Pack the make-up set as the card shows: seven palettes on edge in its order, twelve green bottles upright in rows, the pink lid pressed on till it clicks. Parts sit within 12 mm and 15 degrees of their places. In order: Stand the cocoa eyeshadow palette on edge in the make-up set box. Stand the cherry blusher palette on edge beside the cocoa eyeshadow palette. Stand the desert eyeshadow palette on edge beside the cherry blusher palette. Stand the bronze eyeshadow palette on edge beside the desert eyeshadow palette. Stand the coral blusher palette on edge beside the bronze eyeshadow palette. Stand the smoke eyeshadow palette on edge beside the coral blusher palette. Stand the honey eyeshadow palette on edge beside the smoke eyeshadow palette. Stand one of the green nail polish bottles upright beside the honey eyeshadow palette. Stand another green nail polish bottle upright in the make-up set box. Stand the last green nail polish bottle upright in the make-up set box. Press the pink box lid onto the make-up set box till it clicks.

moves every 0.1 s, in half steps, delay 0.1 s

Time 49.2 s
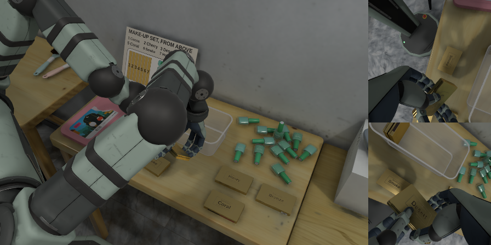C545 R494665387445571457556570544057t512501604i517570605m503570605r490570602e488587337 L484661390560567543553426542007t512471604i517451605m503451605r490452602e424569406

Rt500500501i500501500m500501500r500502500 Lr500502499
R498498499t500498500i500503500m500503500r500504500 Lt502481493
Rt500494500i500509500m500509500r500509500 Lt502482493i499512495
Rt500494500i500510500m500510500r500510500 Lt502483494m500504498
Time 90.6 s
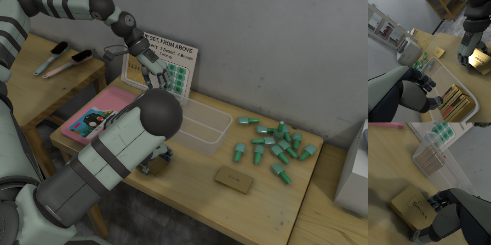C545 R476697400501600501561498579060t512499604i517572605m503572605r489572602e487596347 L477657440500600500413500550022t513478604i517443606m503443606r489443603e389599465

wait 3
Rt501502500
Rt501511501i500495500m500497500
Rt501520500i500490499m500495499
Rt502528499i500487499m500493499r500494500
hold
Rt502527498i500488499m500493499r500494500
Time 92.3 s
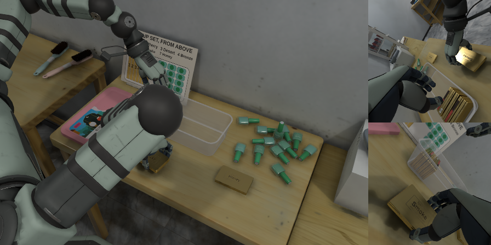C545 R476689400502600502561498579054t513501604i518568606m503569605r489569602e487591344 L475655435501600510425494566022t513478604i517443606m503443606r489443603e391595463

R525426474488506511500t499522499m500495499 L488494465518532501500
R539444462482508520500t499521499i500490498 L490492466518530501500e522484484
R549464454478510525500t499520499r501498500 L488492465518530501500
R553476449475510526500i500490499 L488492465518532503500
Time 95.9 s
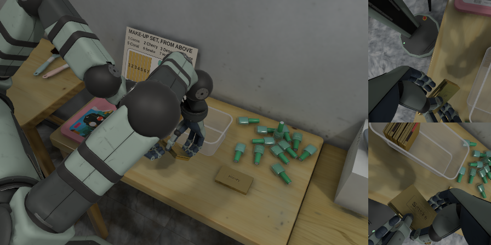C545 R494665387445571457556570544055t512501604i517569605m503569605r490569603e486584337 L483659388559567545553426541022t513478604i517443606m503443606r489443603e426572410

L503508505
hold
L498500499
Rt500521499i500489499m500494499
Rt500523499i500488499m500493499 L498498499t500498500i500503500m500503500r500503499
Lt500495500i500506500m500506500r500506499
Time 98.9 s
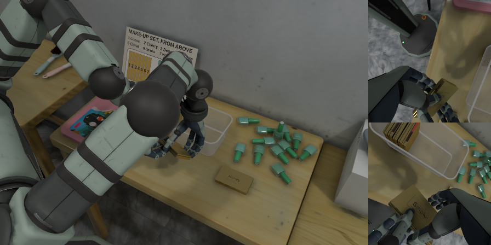C545 R494665387445571457556570544074t513495604i518581606m503581605r489582602e486584337 L485661389560567545553426541007t513472604i519452606m504452606r489452602e428573410

R532480485
R557472465 L499498502498498499500
R569476444 L504496514496486501500
R570486433501498498500 L508496530494472500500
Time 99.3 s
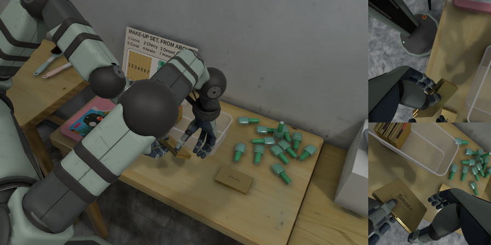C545 R503661382445572457556570544072t513497604i518581606m503582605r490582602e486582336 L485660390559567545552426542007t513472604i519452606m504452606r489452602e428573410

R569500445509494492500 L512494537492466500500
R565512465517488484500 L512492537491464502500t503482493
R552518486523486480500 L510494536491464502500
R538522505523486478500e526518456 L510494536492464500500
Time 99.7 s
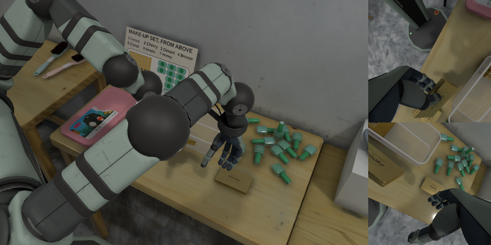C545 R518662372453579461558561553072t513497604i518581606m503582605r490582602e489581326 L487660398545571555540429559007t513472604i519452606m504452606r489452602e428575414

R527522514521486479500 L510494534492466500500i498512495
R521520515520488483500 L509496534492466500500
R519518514519488485500 L507498531492466500500t502482493i498513495e508520521
R517518513517488484500 L508498530492466500500
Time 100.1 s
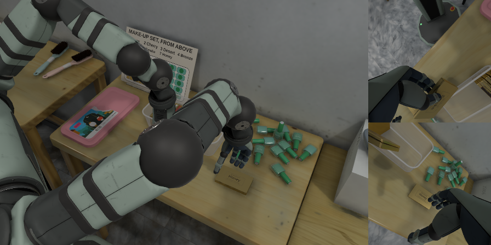C545 R525667375468590471560543568072t513497604i518581606m503582605r490582602e494584318 L489659406530574560523434571007t513471604i518452606m504452606r489453602e429577418

R517518513518488482500 L508500528491464502500
R519518514518488482500 L508500528491464502500
R519518514519490485500 L507500525492466500500
R519518514519490485500 L506500527492466500500
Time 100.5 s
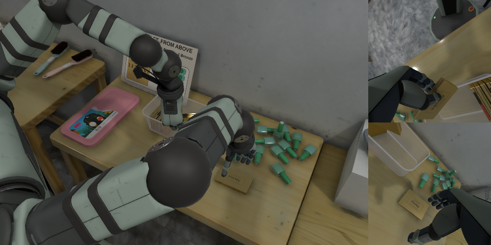C545 R530672379482597481557526578072t513497604i518581606m503582605r490582602e496587312 L491660411513579561503439579007t513471604i518452606m504452606r489453602e430581422

R519520512517488484500 L506500527492466500500
R517524512517488484500 L507500525492466500500
R517526512517490486500 L508502523490466499500
R516530511514492488500 L508502523489464501500
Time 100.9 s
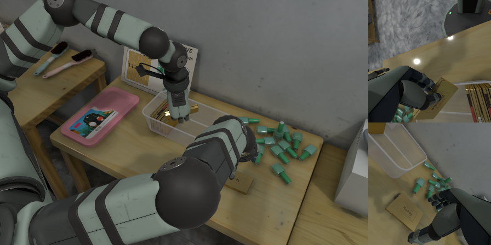C545 R535677382494600494553509585072t513497604i518581606m503582605r490582602e499592307 L493660417497582557482444581007t514471604i518452606m504452606r489453602e431584425

R512536510512494489500 L506502527491464502500
R507538506509494492500 L505502526492466500500
R501526502506496495500 L505502525492466500500
L505502525492466500500
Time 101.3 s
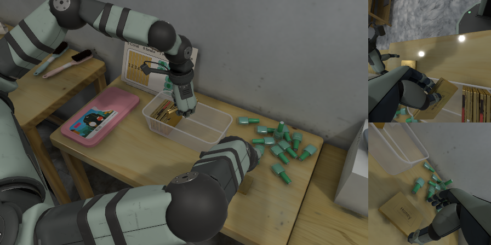C545 R538685384501600501549499587072t513497604i518581606m503582605r490582602e502598306 L494661422482586548461449577007t514471604i518452606m504452606r489453602e432587427

L505502525492466500500
L505500526492464500500
L505502526491464502500
L505502526491466502500e510526507
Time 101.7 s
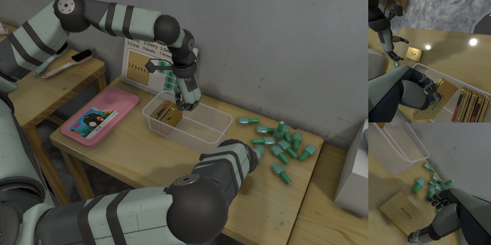C545 R538685384501600502548498587072t513497604i518581606m503582605r490582602e502599306 L496662427470588536442453567007t514471604i518452606m504452606r489453602e433591430

L505502525492466500500e510526507
L503502524492468500500
L500502515496480501500
hold
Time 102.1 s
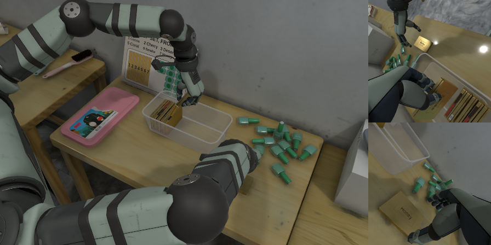C545 R538685384501600502549498587072t513497604i518581606m503582605r490582602e502599306 L497663432463590522428457554007t514471604i518452606m504452606r489453602e434595432

hold
hold
R498498499
hold
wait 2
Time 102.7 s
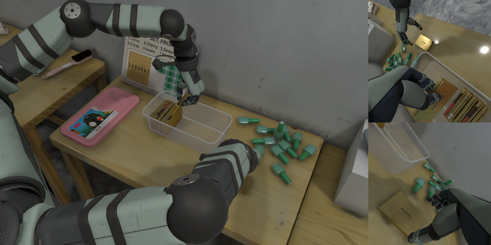C545 R538685384501600502549498587072t513497604i518581606m503582605r490582602e502599306 L497663432462590522427456553007t514471604i518452606m504452606r489453602e434595432

R496514501 L494528498493500496500
R495530503 L494556500490502493500
R496536505 L493570504493500496500t501483493i499514494
R497532503 L493568504497500497500
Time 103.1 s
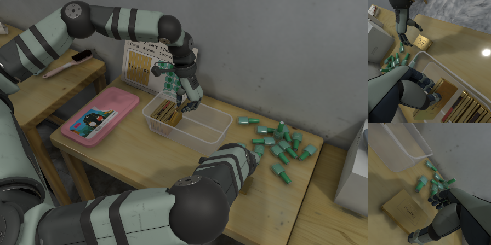C545 R538690384501600502549498587072t513497604i518581606m503582605r490582602e503601307 L497671432465592518426461555007t514471604i518452606m504452606r489453602e433599437

R496526499 L491562502
R496522499 L489552501500500500500t501481493r501502499
R496520499 L489538503t502479492i498514494
R498520499 L490524505i498515493
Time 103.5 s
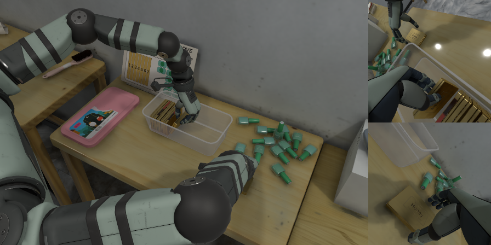C545 R538696384501600502549498587072t513497604i518581606m503582605r490582602e504605308 L495684433465592518426461555007t513472604i519452606m504452606r490453602e432606441

R498510501 L493510504
hold
R498500499 L496498499
hold
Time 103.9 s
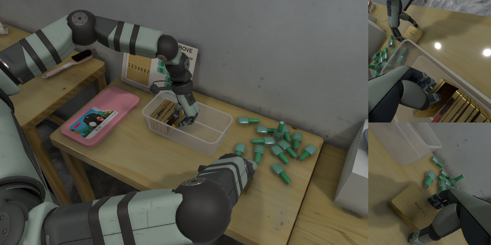C545 R537698385501600502549498587072t512497604i518581606m503582605r490582602e504606309 L495686433465592518426462555007t513472604i521453605m504452605r490453602e431608443

Rt500503500i500499500m500498500r500498500 Lt501484494i496512495m500504498r500501500
Rt500506500i500496500m500494500r500494500 Lt500495499i498504499m500501500
Rt500510500i500492500m500491500r500491500 Lt500501500i501500500m500499500r500499500
Rt500507500i500491499m500495500r500495500 Li501500500
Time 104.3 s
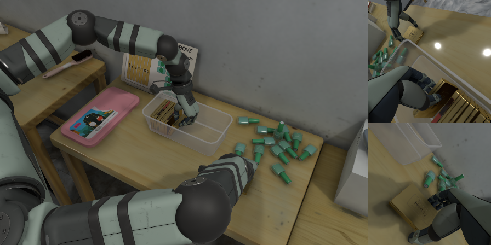C545 R538698384501600502549498587068t513498604i518579606m504578605r490578602e504606309 L495686433465592518426462555008t513473604i519452606m503452606r490452602e431608443

Rt500507500i500496499m500495500r500495500 Li501499500m500499500r500499500
Rt500507500i500497500m500496500r500496500 Lt500500499m500499500r500498500
Rt500511501i500497501m500498500r500494500 Lt500502500i501497500m500497500r500497500
Rt501520500i500491501m500496500 Lt500507500i500491499m500492500r500493500
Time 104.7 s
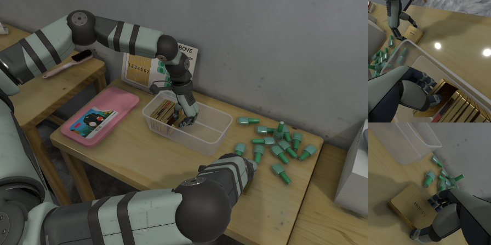C545 R538698384501600502549498587058t513502604i518573605m504572605r490572602e504606309 L495686433465592518426462555011t513474604i521451606m503450606r490451602e431608443

Rt501527497i500488499m500494499r500497500 Lt500506500i498492499r500493500
Rt501526497r500497500 Lt500503500i498495500m500495500
Rt501526497i500488499m500494499 Lt500499500i497499500
hold
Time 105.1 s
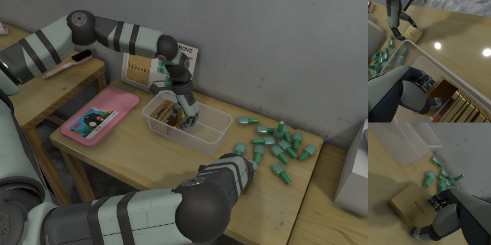C545 R538698384501600502549498587055t513504604i518571605m503572605r489572602e504606309 L495686433465592518426462555024t513480604i519443605m503443606r490443602e432608442

Rt500524497
Rt500523497i499489499
Rt500522498
Ri500490499 L498498499502498501500
R498494499t500520499m500495500 L497492497511490503500
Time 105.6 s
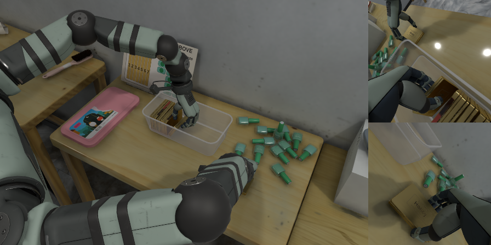C545 R538698384501600502549498587055t513504604i517571605m503572605r489572602e504606309 L495686433465592518426462555022t513478604i518443605m503443606r490443602e432608442

R498486499t500519499i500491500 L495488494520484508500
R498480499m500496500 L498488493521488519500
R496478499t500520498m500495499 L499490496519496527500
R498478499t500523498i500489499m500494499e499496496 L499492496519500529500
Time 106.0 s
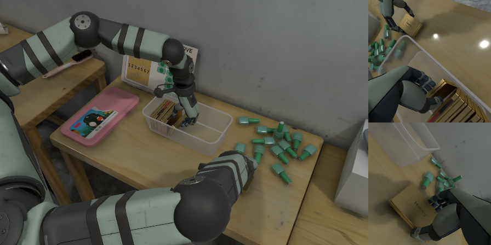C545 R537695385501600502549498587055t513504604i518572606m503572605r489572602e504605309 L494684433454585526427447543022t513478604i518443605m503443606r490443602e436605436

R498476499t500525497i500487499m500493499e499496496 L496494499515500525500
R498470501 L489494503509500513500
R496464501 L481492507503500503500e498490501
R495460503t500524497 L478486512e489478516
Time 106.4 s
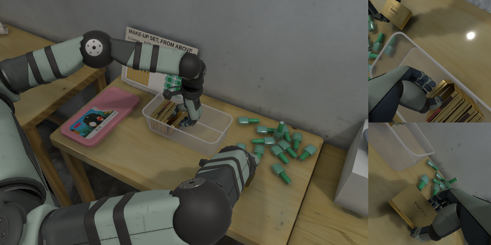C545 R538690384501600502549498587055t513505604i518572605m503572605r489572602e503602307 L493682433443575534436434538022t513478604i518443605m503443606r490443602e445609419

R495458503 L483476507e492478506
R492460500497502503500t500523498i500488499m501494499 L494456500
R485462500494504505500 L500438494500502500500
R477468501491504508500t499522498i500489499 L494436484502512501500
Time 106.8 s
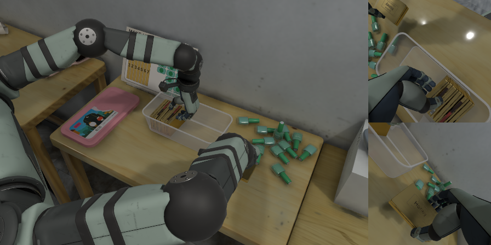C545 R537681385500600501549500587055t513505604i518572605m503572605r489572602e502597306 L492675434443575534436433538022t513478604i518443605m503443606r490443602e442603421

R474472503489506509500 L486446477502522501500
R472478504489508509500 L477464472502530501500
R472484504489508509500t500522498 L471478470502534499500
R472488504489506509500 L472484469502538499500
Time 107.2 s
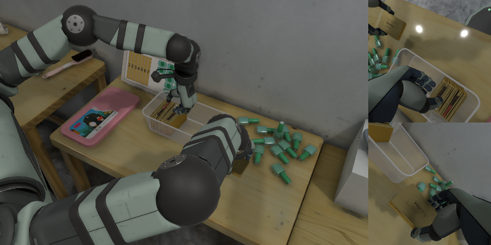C545 R531676385493600493553510584055t512504604i518571605m504572605r489572602e499592309 L489665429449574545443433548022t513478604i518443605m503443606r490443602e439593418

R472488504489506509500 L472484469502538501500
R472490502489506509500 L472484469504536501500
R472490502487508509500 L472484469504536501500
R472490502489508509500 L470484468502538501500
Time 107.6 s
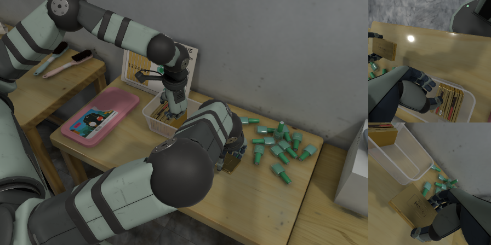C545 R525674385485598485556521580055t512504604i518571605m504572605r489572602e497589313 L484661423464573559459431560022t513478604i518443605m503443606r490443602e434585421

R472490504489508509500 L469484470502538501500e481480507
R472490504489506509500 L471486470502536499500
R472490504489506509500 L471486470502536501500
R472492502489508509500 L471484470502536501500
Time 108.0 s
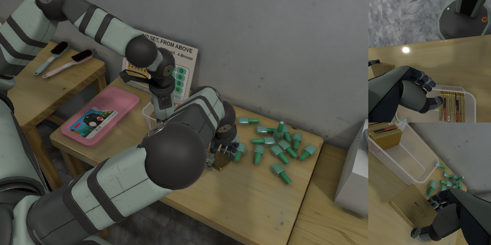C545 R519672386477595478558531575055t512504604i518571605m504572605r489572602e495586318 L479658417483571568477430568022t513478604i518443605m503443606r490443602e429579422

R470492502489508509500 L472484469504538501500
R472490502489506509500 L471484470504536499500
R472490502489506509500 L474486469502536499500
R472492504489506509500 L478488470502536501500
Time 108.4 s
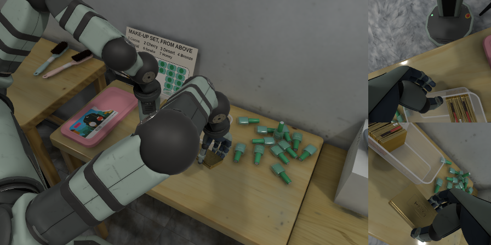C545 R514671386470591471560542569055t512504604i518571605m504572605r489572602e493585323 L474655410502570572497428570022t513478604i518443605m503443606r490443602e424574421

R472492502489506509500t501522498 L480488471504538501500
R472492502491508510500 L485490468504538501500
R472492502489508509500 L490494466502536501500
R472492502489506509500 L496496465502536501500e501496490
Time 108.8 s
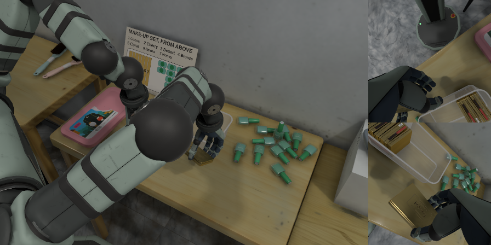C545 R507669386461586466560551562055t513504604i518571605m504572605r489572602e491584327 L471653403522568570517427566022t513478604i518443605m503443606r490443602e420569419

R472492502489506509500 L500498466502538501500e503498489
R472492502489508509500 L506500466504536501500e505498483
R472492502489508509500 L512502462504536499500
R472492502491506510500 L516504461502538499500
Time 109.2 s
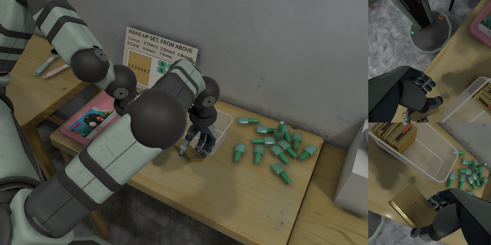C545 R502667387454580461559561554055t513504604i518572605m504572605r489572602e488583332 L473653396540567562534426557022t513478604i518443605m503443606r490443602e420568415

R472492502491506510500 L518506462502538499500
R472492502489508509500 L520506462502538501500
R473492500489506509500 L519506464502534501500
R483494501494504507500 L511504478502520499500
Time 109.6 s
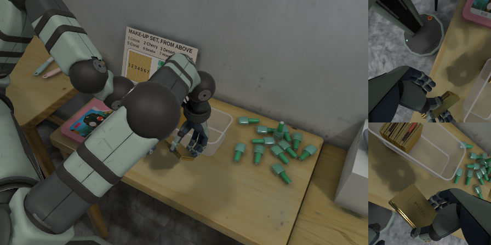C545 R496666387446573457557569546055t513504604i518572605m504572605r489572602e486583336 L478654387557566549549425544022t513478604i518443605m503443606r490443602e422568410

R494498500498502501500
L499500498500502500500
hold
hold
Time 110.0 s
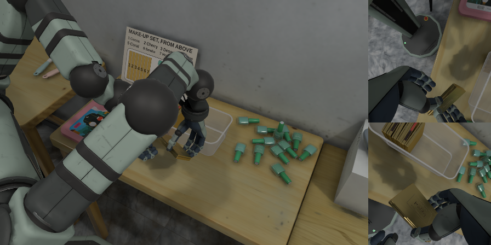C545 R494665387444571457556570543055t513504604i518572605m504572605r489572602e485583338 L479655385560565546552424540022t513478604i518443605m503443606r490443602e423568407

L507508511499502502500
L518518522
L520520523498502501500
L516518515
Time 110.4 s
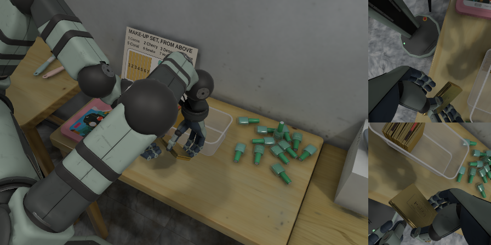C545 R494665387445571457556570543055t513504604i518572605m504572605r489572602e485583338 L482657388559566545553425540022t513478604i518443605m503443606r490443602e425570408

L512518510
L508516509
L505508506
L501502502
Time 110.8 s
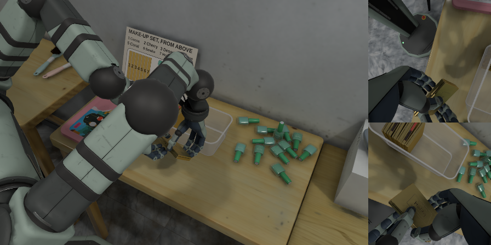C545 R494665387445571457556570543055t513504604i518572605m504572605r489572602e485583338 L485661390560567544553426541022t513478604i518443605m503443606r490443602e427572409

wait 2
Lt500496500i500503500m500505499r500503500
Lt500495500i500505500m500506499r500505500
Lm500506500
Lt499496500i500505500m500505500r500505500
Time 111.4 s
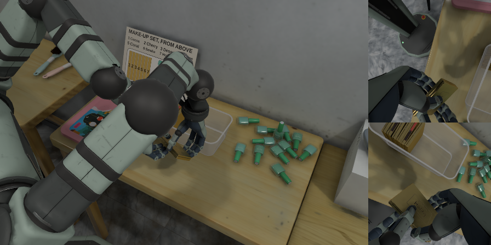C545 R494665387445571457556570543055t513504604i518572605m504572605r489572602e485583338 L485661390560567544553426540017t513476604i518446605m503446605r490445602e427573409

Lt499496500i500505500m500505500r500505500
Lt500496500i500505500m500502500r500505500
Lt501494498i500503499m500502499r500505500
Lt502479491i499510495m500506496r500503499
